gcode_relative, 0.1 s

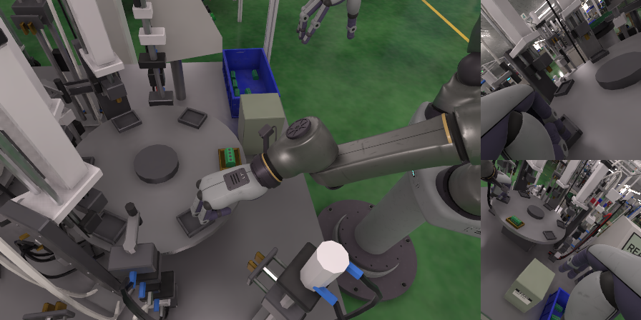R 506 0 373, 0 0 -100, 90 44 0, 106, tips 16 -12 136, 28 115 137, 5 116 138, -18 116 134. L 656 484 213, 24 16 -96, -78 -56 -29, 0, tips 23 -48 89, 23 -59 139, 5 -36 99, -11 -31 88. Camera 544 728 741, 13 -59 -80, -96 -28 5

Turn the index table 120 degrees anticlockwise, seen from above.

T1 G91 G1 X0.0 Y-0.1 Z0.0
T2 G91 G1 X-4.3 Y-11.9 Z0.7
T2 M100 (index) -0.7 1.2 -0.7
